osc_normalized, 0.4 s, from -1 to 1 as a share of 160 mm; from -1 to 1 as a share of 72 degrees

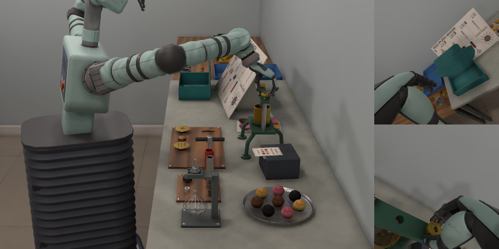R 601 -396 223, 0 0 -100, 79 -61 0, 22, tips 11 23 104, 18 56 105, 3 58 105. L 293 398 390, 0 0 -100, -100 0 0, 81, tips 13 10 103, 18 -89 104, 3 -90 105. Base. Camera -131 -1968 827, 25 89 -39, 96 -28 -1

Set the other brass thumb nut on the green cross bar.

[0.011, -0.012, -0.001, -0.002, 0.002, -0.556, 0.84, 0.004, 0.013, -0.006, -0.007, -0.013, -0.005, -0.001, -0.006, -0.005, 0.000, 0.003, -0.001, 0.000, 0.000, 0.000, -1.00, 0.000, 0.000, 0.000, 0.000, 0.000, 0.000, 0.000, 0.000, 0.000, 0.000, 0.000, 0.000]
